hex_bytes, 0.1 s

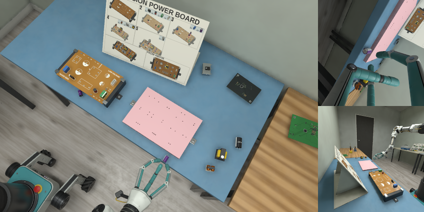R 36 944 103, 48 47 74, 25 -88 39, 49, tips 0 54 154, 17 10 200, -17 10 200. Base. Camera 983, 3 94 34, 100 -3 0

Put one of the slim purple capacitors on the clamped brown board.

7F97A989A8E981A7F2B74800800800800800800800800800800800800
